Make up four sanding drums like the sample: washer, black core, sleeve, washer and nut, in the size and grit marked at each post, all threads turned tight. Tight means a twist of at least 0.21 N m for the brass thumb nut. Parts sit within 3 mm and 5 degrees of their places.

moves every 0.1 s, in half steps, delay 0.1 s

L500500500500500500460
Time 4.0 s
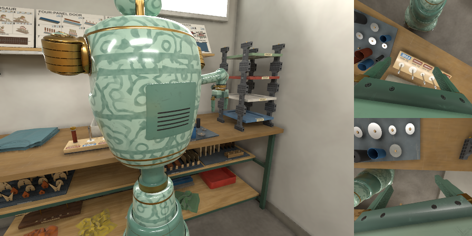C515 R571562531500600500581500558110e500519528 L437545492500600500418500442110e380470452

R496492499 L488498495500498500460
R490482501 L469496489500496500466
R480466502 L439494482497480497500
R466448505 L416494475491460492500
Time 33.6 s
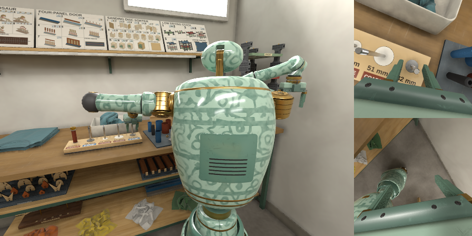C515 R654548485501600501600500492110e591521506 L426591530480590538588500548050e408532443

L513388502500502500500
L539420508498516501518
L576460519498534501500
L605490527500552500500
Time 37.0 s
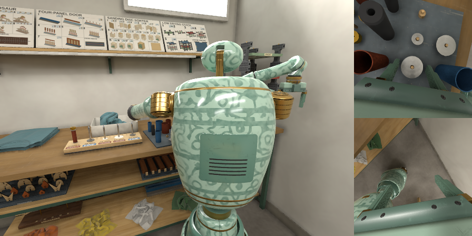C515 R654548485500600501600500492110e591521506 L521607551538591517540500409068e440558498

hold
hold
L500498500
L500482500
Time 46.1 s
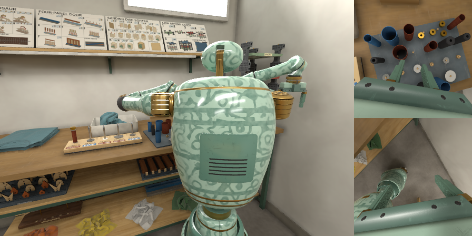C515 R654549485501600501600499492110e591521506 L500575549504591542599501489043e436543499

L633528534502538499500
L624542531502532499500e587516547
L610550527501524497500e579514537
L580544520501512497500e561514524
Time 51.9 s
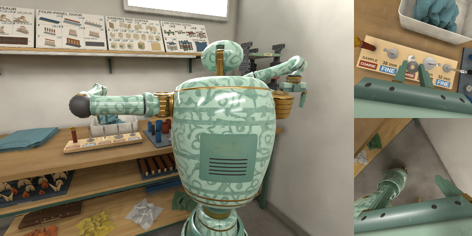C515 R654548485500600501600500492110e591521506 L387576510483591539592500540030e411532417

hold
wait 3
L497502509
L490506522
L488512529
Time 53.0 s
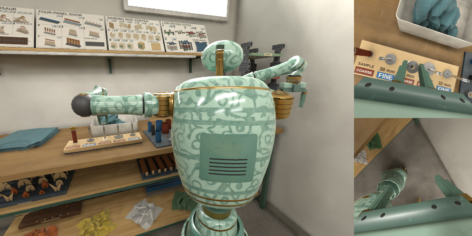C515 R654548485500600501600500492110e591521506 L385580516483591539592500540030e410532423

L499516498
hold
hold
hold
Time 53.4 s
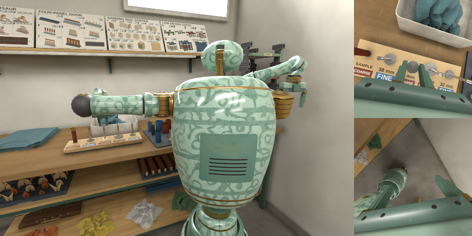C515 R654548485500600501600500492110e591521506 L385582516483591539592500540030e410533423

L500514500
L500530500
L499546498
L501558497e500512500
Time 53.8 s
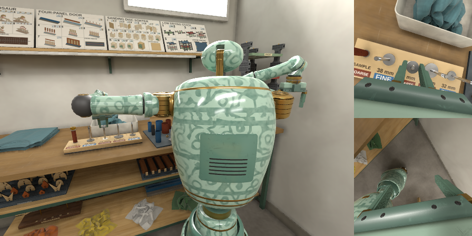C515 R655549485500600501600500492110e591521506 L385587515483590539592500540030e410533423

L500570500e499514504
L500562500e499510504
L502548499e498508507
L502536499
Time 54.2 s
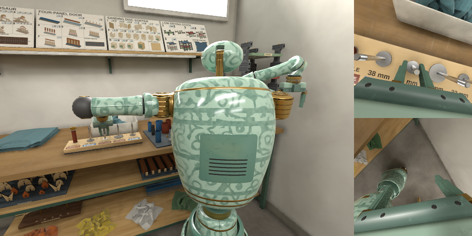C515 R654548485500600501600500492110e591521506 L385600516483591539592500540030e409535424

L502524499
L499512498
hold
L499500498
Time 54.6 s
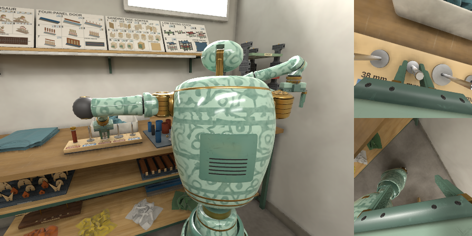C515 R654548485500600501600500492110e591521506 L385603515483591539592500540030e409536425

hold
hold
L502498499500500500513
hold
hold
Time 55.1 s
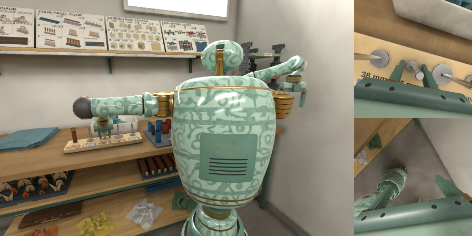C515 R654548485500600501600500492110e591521506 L385603515483591539592500540043e409536425

hold
L500496500
L500478500
L500452500
L499414498
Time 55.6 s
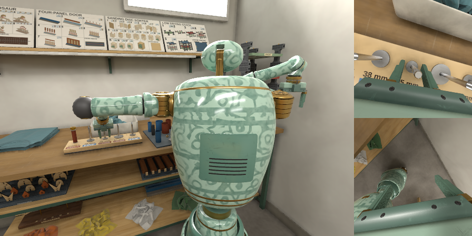C515 R654548485501600501600500492110e591521506 L385599516483590539592500540043e409535424

L502388499
L507384502e501488497
L518400509498502501506e498494513
L552438523496502499500
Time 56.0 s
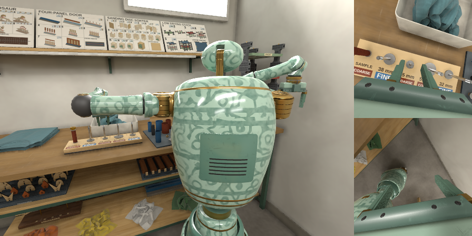C515 R654549485500600501600500492110e591521506 L387577516483591539592500539049e410533423

L586476537495502497500
L612498546492504496500
L622504551491504497500
L627506553488504495500
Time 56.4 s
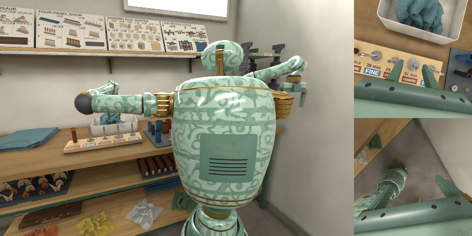C515 R654548485501600501600500492110e591521506 L407574525486593535593500537049e408532434

L627504553488506495500
L626502551488506495500
L626500551488506495500
L626500551490504495500
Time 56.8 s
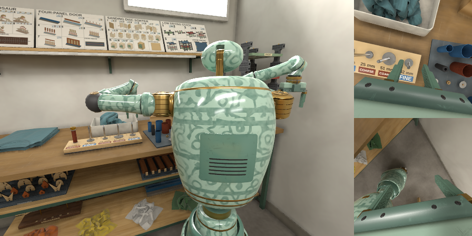C515 R654548485501600501600500492110e591521506 L434575536490596527594501534049e410535456

L626500551490504495500e539508613
L626500551488506495500
L624498552488506495500
L626500551488506495500
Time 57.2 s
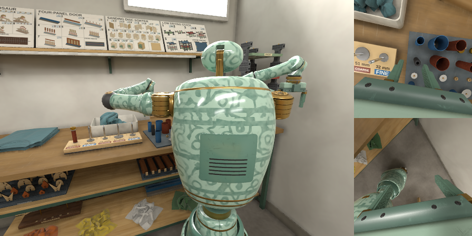C515 R654549485501600501600500492110e591521506 L460575548494598519595500531049e420536481

L626500551490506495500
L626500550491506497500
L626500550491504497500
L624502550490504495500
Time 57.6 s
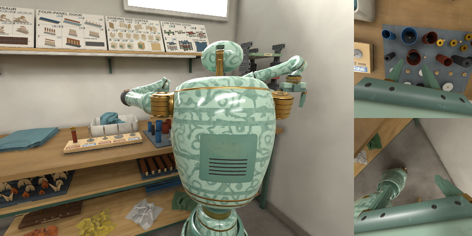C515 R654548485501600501600499492110e591521506 L486575559496599511596501527049e439535501

L624506552490506495500
L622518551491506497500
L619532550491504497500
L609546544493504498500
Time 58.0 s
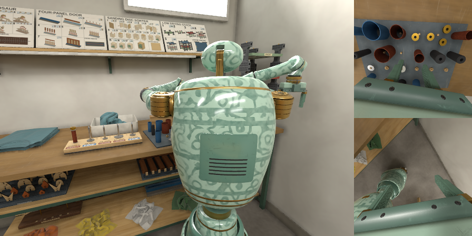C515 R654549485501600501600499492110e591521506 L512579570499600502597501524049e465535514

L593552541497504497500
L567542531499502498500
L542528520
L520516510
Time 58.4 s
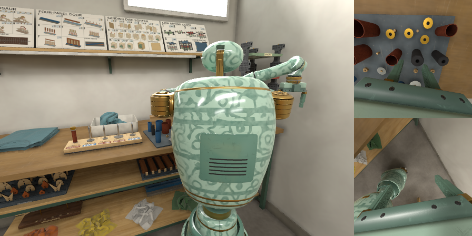C515 R655549485501600501600500492110e591521506 L527587576500600499597501522049e485537517

L508508506
hold
hold
hold
hold
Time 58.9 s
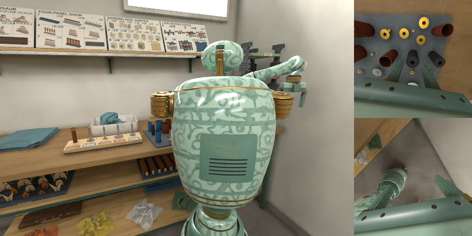C515 R654549485500600501600500492110e591521506 L528588577500600500597500522049e487538517

hold
L498514501
L498530501
L500546500
L500550500
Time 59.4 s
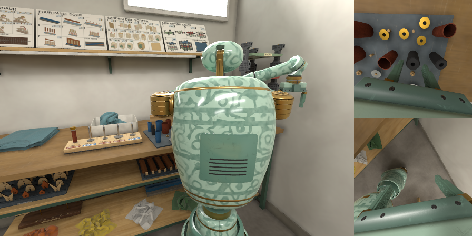C515 R654549485500600501600500492110e591521506 L528593577500600500597500522049e487541517

L500540500
L499526498
L499512498
L499506498500500500481
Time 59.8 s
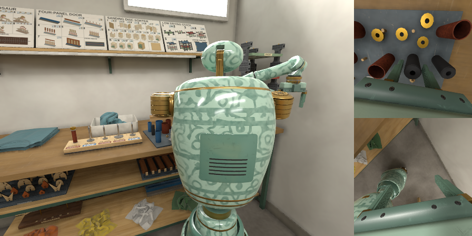C515 R655549485500600501600500492110e591521506 L528600577500600500597500522049e488545517

L500502500
hold
hold
L499498498
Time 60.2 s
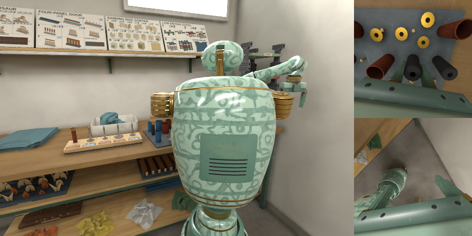C515 R654549485500600501600500492110e591521506 L528601577500600500597500522037e488545517

L499480498
L500456500500500500490
L500418500
L497388497
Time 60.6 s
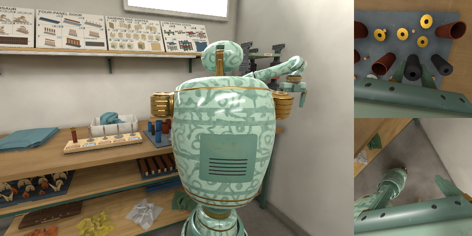C515 R654549485500600501600500492110e591521506 L528592577500600500597500522037e487540517

L484384490
L464400480499498498500e453452498
L430428466499496498500e407474492
L398452453500494500500e374488482
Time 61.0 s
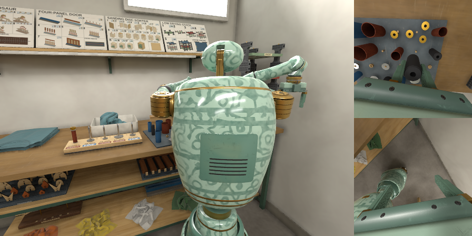C515 R655549485500600501600500492110e591521506 L521572574501600501597499523036e477530516

L381470444498494501500
L378476441498494501500
L377484439498492501500
L375492440498492501500
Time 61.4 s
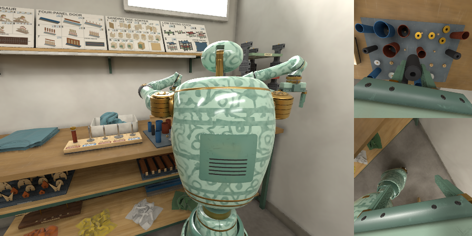C515 R655549485500600501600500492110e591521506 L496567562500600501596499528036e449529508

L375496440496492499500
L375498440498492501500
L376500442498492501500
L375500440498492501500
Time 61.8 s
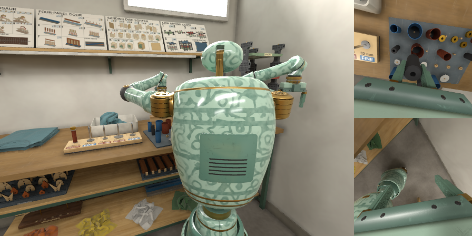C515 R654549485500600501600500492110e591521506 L471566550500600501594499533036e429530492

L375500440498492501500
L376500442498494501500
L376500442498494501500
L376500442498492501500
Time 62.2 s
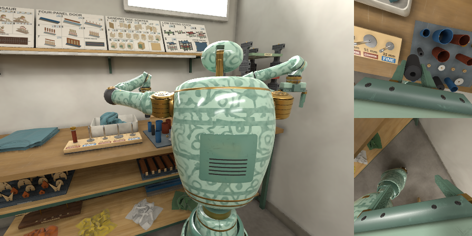C515 R654549485500600501600500492110e591521506 L445566538501600500592499538036e416531473

L378500441501492502500
L375500440501492502500
L375500440499492503500
L375500440498492501500
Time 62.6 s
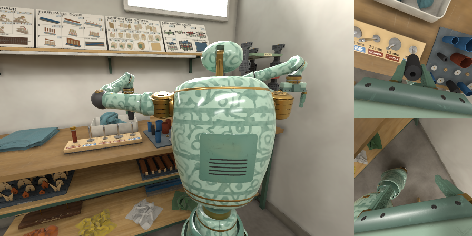C515 R654548485500600501600500492110e591521506 L420566525501600501590499543036e410533456

L376500442498492501500
L376500442501492502500
L376500442501492502500
L377500439499494503500
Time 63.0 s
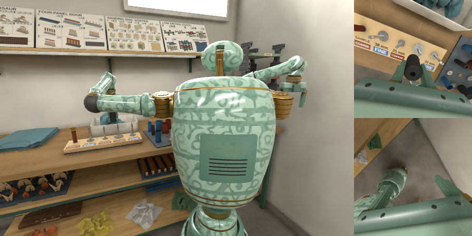C515 R654548485500600501600500492110e591521506 L394566514501600501588499548036e408534445

L382500442499496503500
L393500449499496503500
L420498461
L448498475
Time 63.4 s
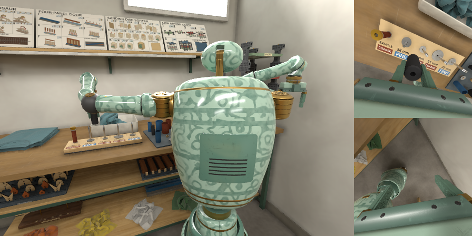C515 R654548485500600501600500492110e591521506 L373566503501600500586499551036e408534443

L472498486
L487500494
L494500496
hold
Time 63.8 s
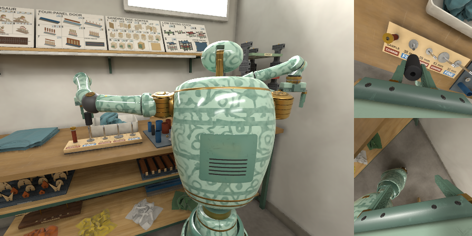C515 R654548485500600501600500492110e591521506 L370567501500600500586500551036e408534444

hold
L500498500
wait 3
L493500511
L486504521501500502500
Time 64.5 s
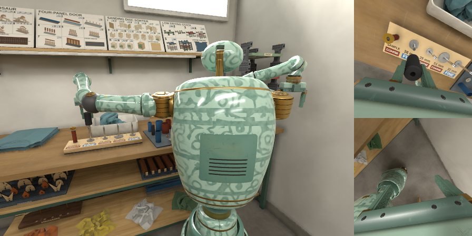C515 R654548485500600501600500492110e591521506 L369567502500600500586500551036e408534445

L481510527
L483514525503500501500
L489516516503500501500
L496514506
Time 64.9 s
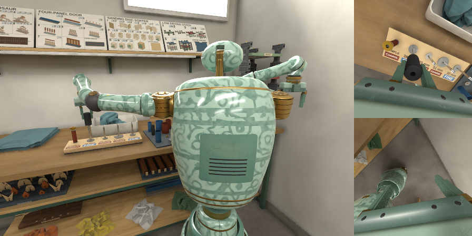C515 R654549485500600501600500492110e591521506 L366569507500600501586500550036e409533451

L500512500
L501512497
L501520497
L499532498
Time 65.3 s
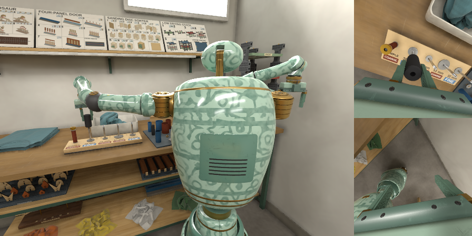C515 R654548485500600501600500492110e591521506 L366572507499600501586500551036e409534450

L499544498
L499554498
L500558500
L500558500
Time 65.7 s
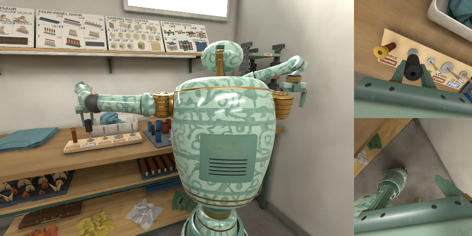C515 R654548485500600501600500492110e591521506 L365583507499600501586500551036e409535448

L499548498
L499536498
L502522499
L502510499
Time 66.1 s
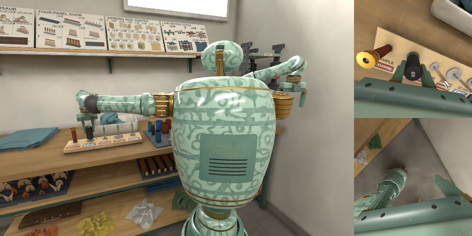C515 R654548485500600501600500492110e591521506 L365593507499600501586500551036e409536448

hold
L499500498
hold
hold
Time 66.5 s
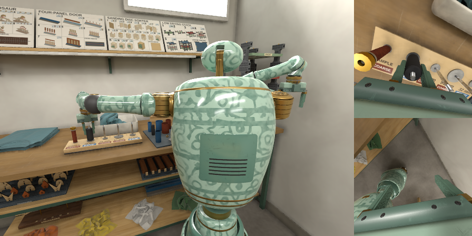C515 R654548485500600501600500492110e591521506 L365594507499600501586500551036e409536448

L500498500501500502512
hold
L502498499500500500500
hold
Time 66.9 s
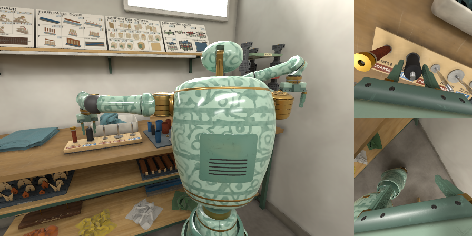C515 R654548485500600501600500492110e591521506 L365594507499600501586500551048e408536447

L499496498
L499478498
L502454499
L504422499
L511404501500500500504
